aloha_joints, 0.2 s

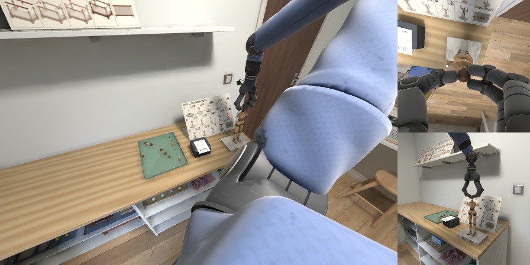R joints 19 138 -57 114 -46 30 -150, 275 -848 301, -1 -1 -100, -44 -90 1, 16, tips 0 -22 159, 15 17 160, -15 17 160. Torso joints 720. Base. Head -56 40. Camera 98 -80 725, 43 -63 -64, -83 -56 0
[0.329, 2.416, -0.994, 1.989, -0.802, 0.519, -2.626, 0.10, 0.000, -0.022, 0.159, 0.015, 0.017, 0.160, -0.015, 0.017, 0.160, 0.720, 0.000, 0.000, 0.000, -0.981, 0.695]

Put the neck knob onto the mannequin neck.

[0.330, 2.413, -0.996, 1.990, -0.800, 0.514, -2.625, 0.00, 0.000, -0.018, 0.158, 0.015, 0.014, 0.158, -0.015, 0.012, 0.158, 0.720, 0.000, 0.000, 0.000, -0.978, 0.695]
